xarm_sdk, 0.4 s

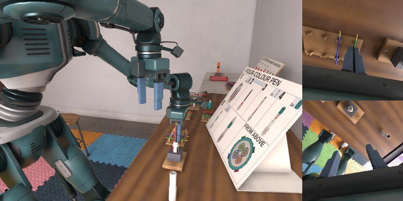R 401 22 210, 1 0 -100, 81 -59 0, 60. L 451 202 27, -3 2 -100, 0 -100 -2, 2. Base. Camera 569 -506 377, -29 92 -28, 96 30 -1
right.set_servo_cartesian([400.6, 21.6, 210.3, 179.8, -0.4, 54.2])
right.set_gripper_position(466)
left.set_servo_cartesian([450.6, 202.5, 26.9, -179.0, 1.4, 0.2])
left.set_gripper_position(12)
base.move(0.0, 0.0, 0.0)

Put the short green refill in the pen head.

right.set_servo_cartesian([400.6, 21.6, 210.6, 179.8, -0.4, 54.2])
left.set_servo_cartesian([450.6, 202.4, 43.3, -181.5, -0.1, -2.0])
left.set_gripper_position(0)
